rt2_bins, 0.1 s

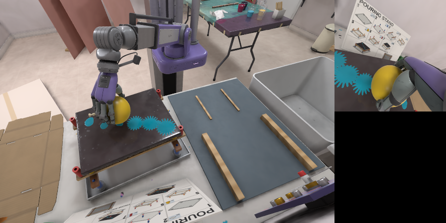R 563 -416 222, 0 0 -100, 87 -50 0, 88, tips 15 -5 122, 21 99 120, 4 98 122, -13 97 119, -28 94 102. Base. Camera 966 -353 639, -62 19 -76, 32 95 -3

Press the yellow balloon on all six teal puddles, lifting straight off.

0 128 128 128 128 128 128 53 128 128 128 128 128 128 128 128 128 128 128 128 128 128 128 128 128 128
